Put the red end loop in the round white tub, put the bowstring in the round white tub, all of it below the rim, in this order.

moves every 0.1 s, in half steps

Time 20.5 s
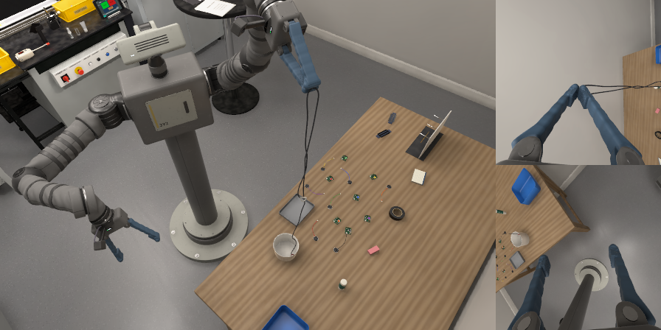C553 R394756361535593486411528465124e302722408 L523612378535539415482592535000e494659474

L498566517502476550500e530530488
L506568519499476547500e540540486
L513568520499476542500
L521566517499476538500
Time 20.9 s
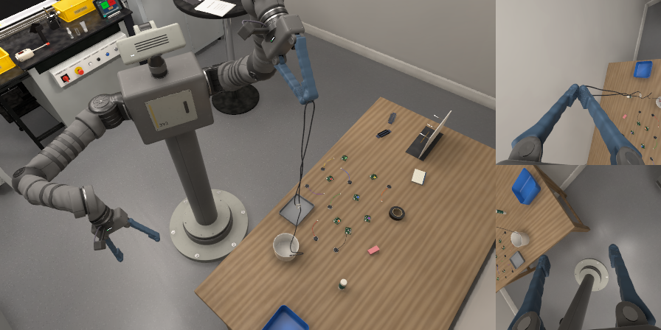C553 R394756361535593486411528465124e302722408 L523622381534548419454583530000e500665471

L527566513499476533500
L526566506501480530500
L523566498504484524500
L512566490505488521500
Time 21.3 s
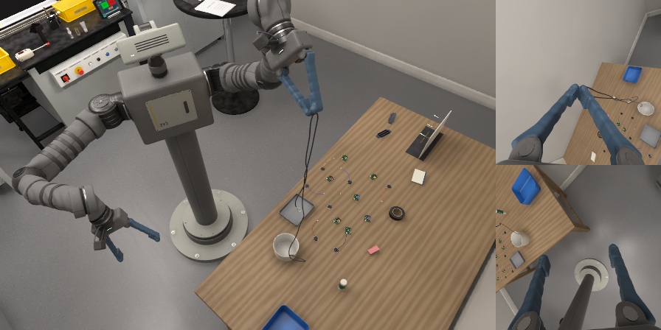C553 R394756361535593486411528465124e302722408 L527633382535554423438574524000e506672469

L498566486505492516500
L481566479505496516500
L469562478506500514500
L473546482
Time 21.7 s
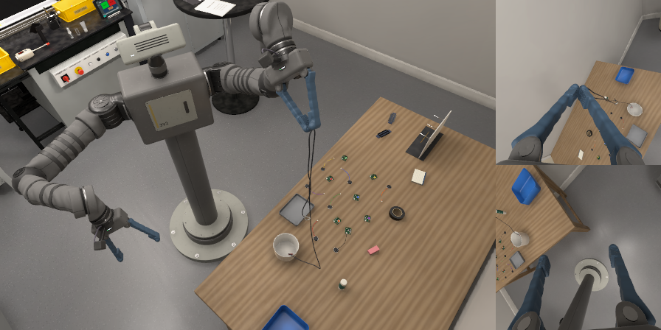C553 R394756361535593486411528465124e302722408 L526643379532559426430568524000e508679466

hold
L493510496
hold
hold
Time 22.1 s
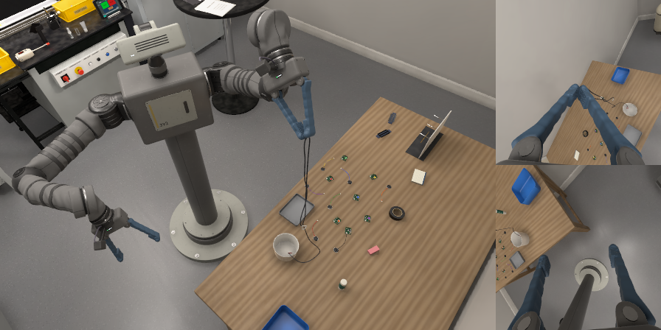C553 R394756361535593486411528465124e302722408 L523646378531561427429566525000e507680465

hold
hold
hold
hold
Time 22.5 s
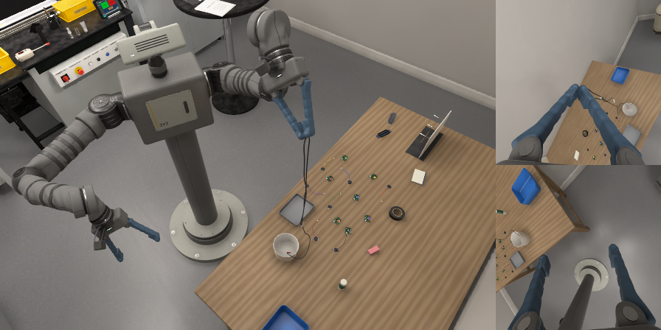C553 R394756361535593486411528465124e302722408 L523646378531561427429566525000e507680465

hold
hold
hold
hold
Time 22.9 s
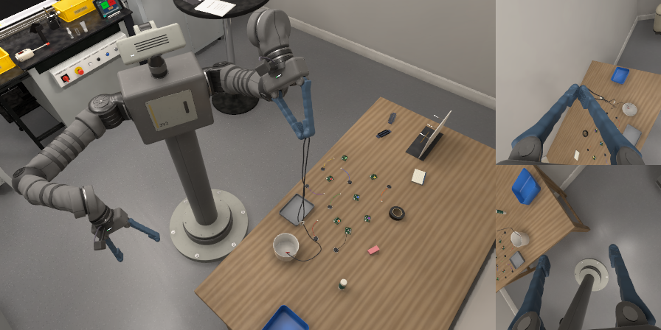C553 R394756361535593486411528465124e302722408 L523646378531561427429566525000e507680465

hold
hold
hold
hold
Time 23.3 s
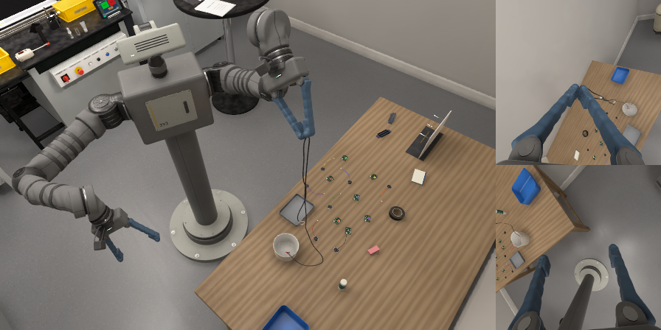C553 R394756361535593486411528465124e302722408 L523646378531561427429566525000e507680465

hold
hold
hold
hold
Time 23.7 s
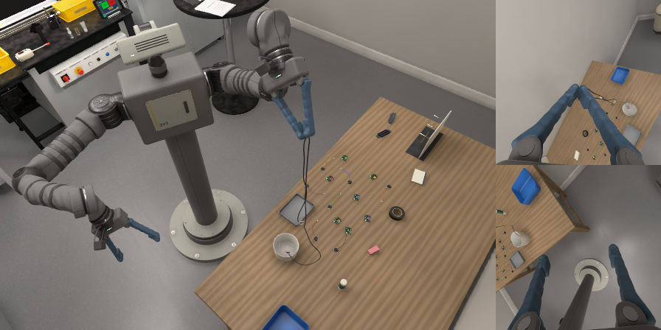C553 R394756361535593486411528465124e302722408 L523646378531561427429566525000e507680465

hold
hold
hold
hold
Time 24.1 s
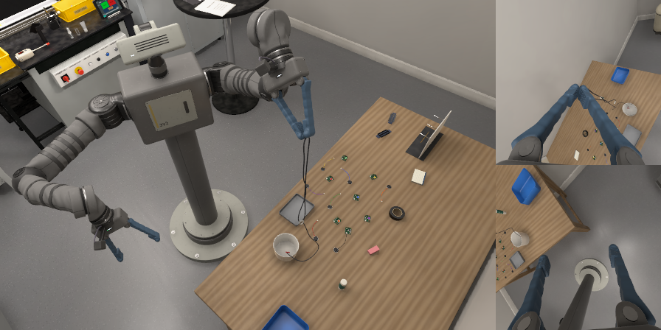C553 R394756361535593486411528465124e302722408 L523646378531561427429566525000e507680465

hold
hold
hold
hold
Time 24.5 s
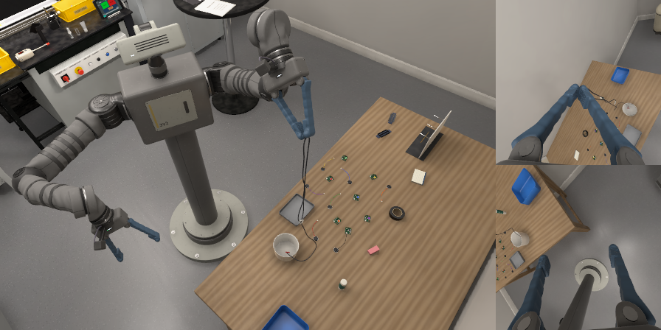C553 R394756361535593486411528465124e302722408 L523646378531561427429566525000e507680465

hold
hold
hold
hold
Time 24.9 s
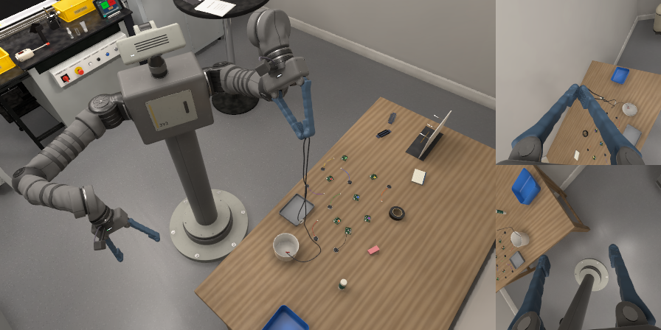C553 R394756361535593486411528465124e302722408 L523646378531561427429566525000e507680465

hold
hold
hold
hold
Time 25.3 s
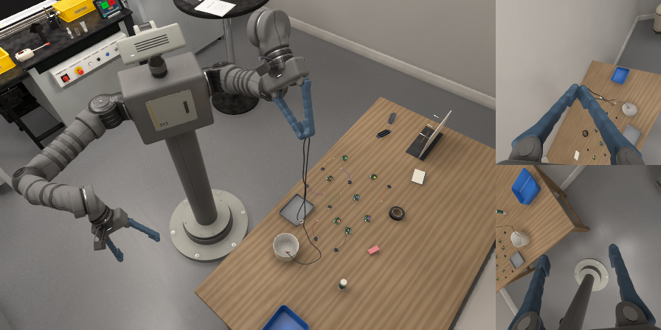C553 R394756361535593486411528465124e302722408 L523646378531561427429566525000e507680465

hold
hold
hold
hold
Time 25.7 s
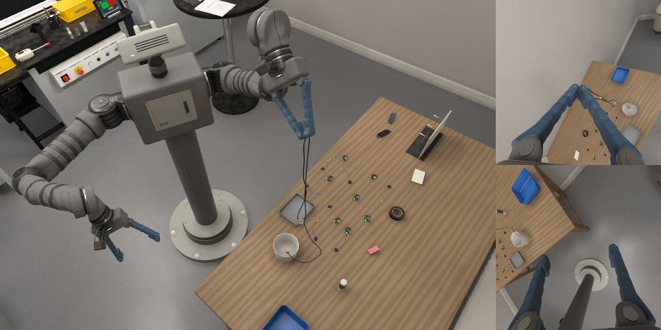C553 R394756361535593486411528465124e302722408 L523646378531561427429566525000e507680465

hold
hold
hold
hold
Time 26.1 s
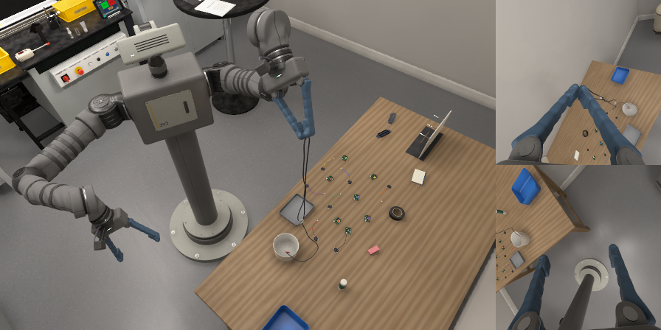C553 R394756361535593486411528465124e302722408 L523646378531561427429566525000e507680465

hold
hold
hold
hold
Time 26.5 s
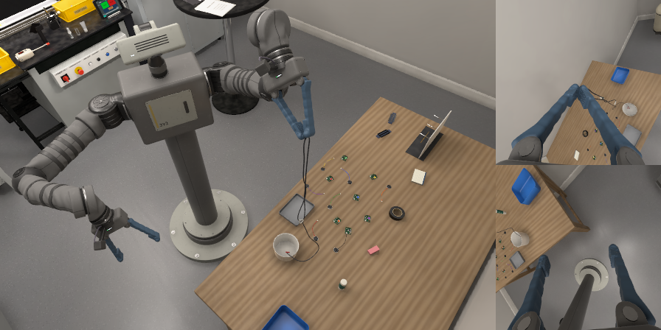C553 R394756361535593486411528465124e302722408 L523646378531561427429566525000e507680465

hold
hold
hold
hold
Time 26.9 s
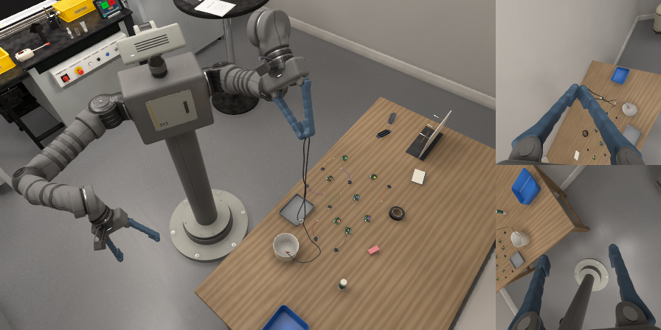C553 R394756361535593486411528465124e302722408 L523646378531561427429566525000e507680465

hold
hold
hold
hold
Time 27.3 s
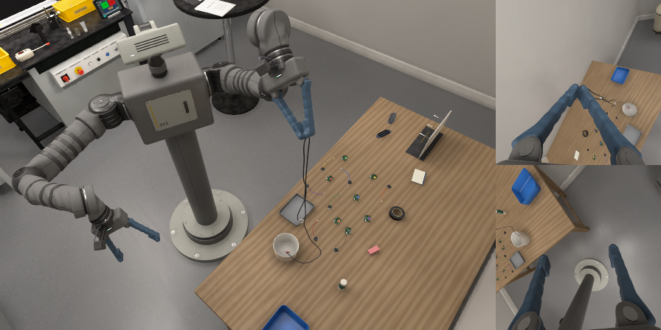C553 R394756361535593486411528465124e302722408 L523646378531561427429566525000e507680465

hold
hold
hold
hold
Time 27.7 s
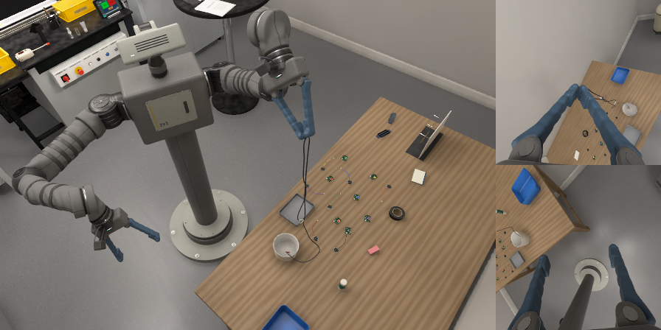C553 R394756361535593486411528465124e302722408 L523646378531561427429566525000e507680465

hold
hold
hold
hold
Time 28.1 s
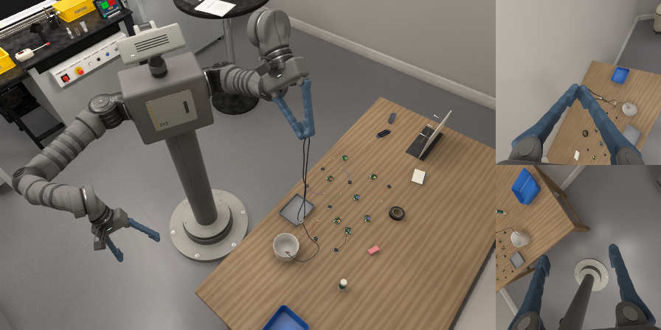C553 R394756361535593486411528465124e302722408 L523646378531561427429566525000e507680465

hold
hold
hold
hold
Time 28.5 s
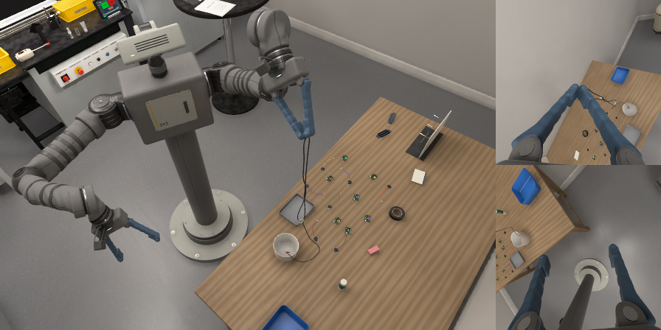C553 R394756361535593486411528465124e302722408 L523646378531561427429566525000e507680465

hold
hold
hold
hold
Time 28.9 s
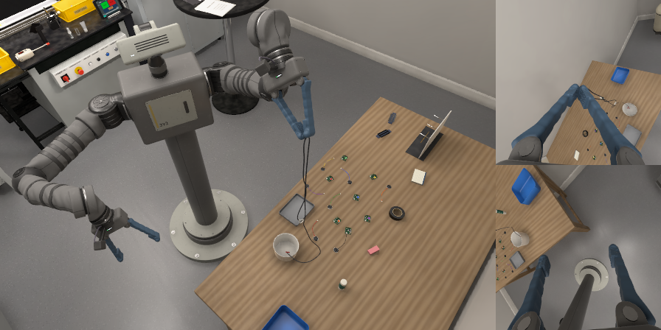C553 R394756361535593486411528465124e302722408 L523646378531561427429566525000e507680465

hold
L479476521489488517500
L459452542478474536500
L445430553467464548500
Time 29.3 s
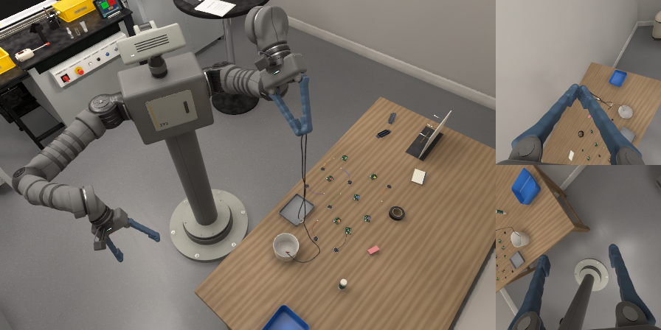C553 R394756361535593486411528465124e302722408 L521643380530560426423561518000e507679465

L445424553463460556500
L449424544464460558500
L454430538465460561500
L467454526468458564500
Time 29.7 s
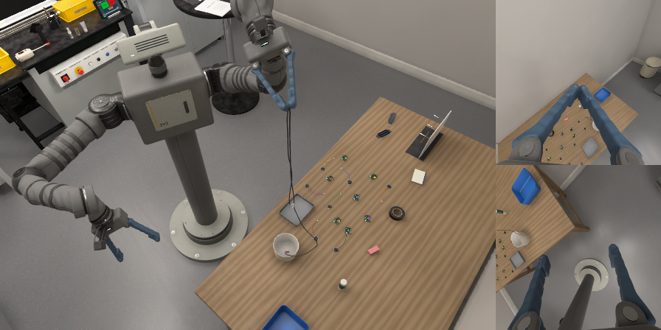C553 R394756361535593486411528465124e302722408 L512631388529554421407535489000e506674468

L479482514472458566500
L489506508475456568500
L496522504478456567500
L499536502482458567500
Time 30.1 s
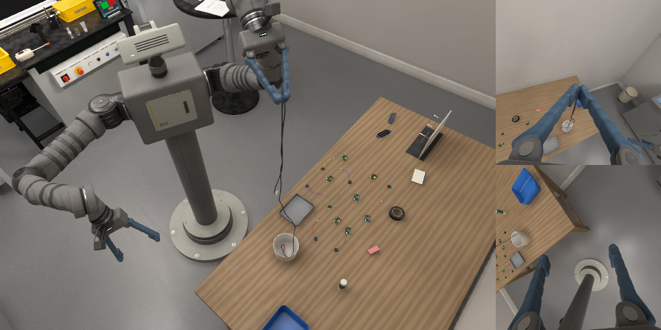C553 R394756361535593486411528465124e302722408 L510630390529553420407497464000e507673469

L500542496483458565500
L493542479485460566500
L488538456486462564500
L487536427488468556500
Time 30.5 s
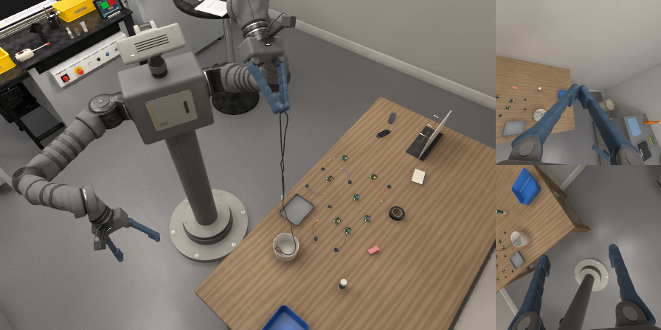C553 R394756361535593486411528465124e302722408 L509636388527556422425462446000e509675469

L497532403491476545500
L521532394496484525500
L548530399500492509500
L570532417504496496500
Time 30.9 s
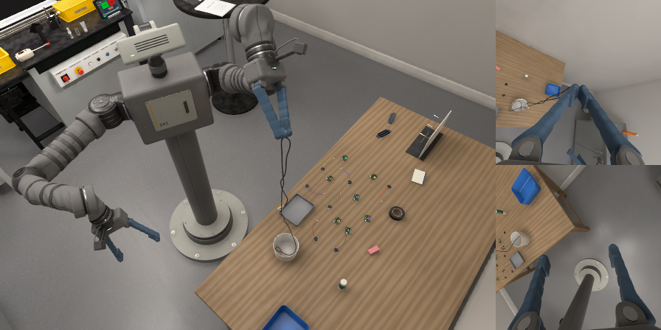C553 R394756361535593486411528465124e302722408 L511642372524560424440447439000e501674465

L586534440507498490500
L597534468510500485500
L604536493512502481500
L602538528512502479500
